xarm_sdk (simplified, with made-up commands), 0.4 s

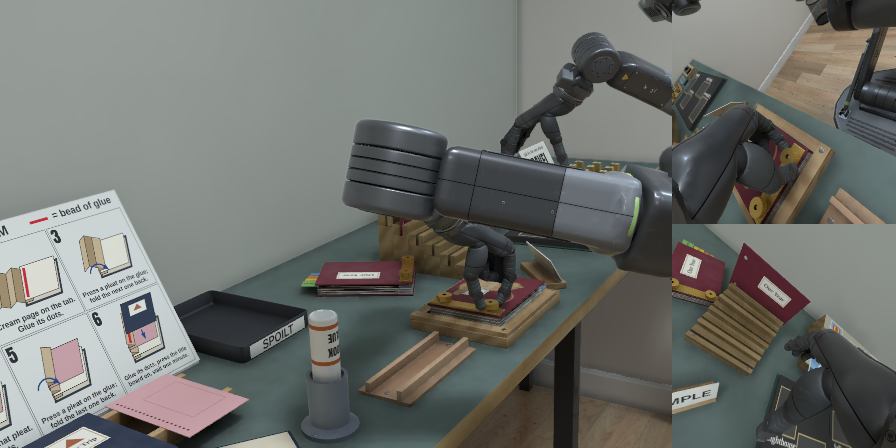R 457 -323 187, 0 0 -100, 100 0 0, 96, tips 15 -12 123, 21 106 124, 4 106 125, -13 107 122, -28 104 102. L 379 53 59, 0 1 -100, 47 88 1, 8, tips 15 -31 124, 16 -64 125, 7 -44 65, -9 -40 58, -21 -40 53. Base. Camera -94 1082 495, 57 -78 -26, -82 -57 -6
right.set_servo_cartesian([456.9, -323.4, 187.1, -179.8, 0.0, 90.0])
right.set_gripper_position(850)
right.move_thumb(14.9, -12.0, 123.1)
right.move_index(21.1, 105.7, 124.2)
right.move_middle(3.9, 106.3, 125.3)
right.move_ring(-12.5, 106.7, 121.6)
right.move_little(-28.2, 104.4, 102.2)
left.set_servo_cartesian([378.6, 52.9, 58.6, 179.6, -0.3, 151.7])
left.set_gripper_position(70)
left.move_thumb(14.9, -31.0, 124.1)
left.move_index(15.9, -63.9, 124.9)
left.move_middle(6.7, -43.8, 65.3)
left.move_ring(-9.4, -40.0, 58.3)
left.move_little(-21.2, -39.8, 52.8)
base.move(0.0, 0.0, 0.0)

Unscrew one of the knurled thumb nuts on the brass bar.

right.set_servo_cartesian([456.8, -323.1, 187.4, -179.8, 0.0, 90.0])
left.set_servo_cartesian([377.6, 52.8, 59.3, 179.9, 0.1, 187.1])
left.set_gripper_position(0)
left.move_thumb(17.3, -52.0, 116.5)
left.move_index(18.1, -45.1, 118.4)
left.move_middle(6.7, -44.3, 63.3)
left.move_ring(-10.4, -40.9, 57.2)
left.move_little(-21.3, -41.2, 51.2)
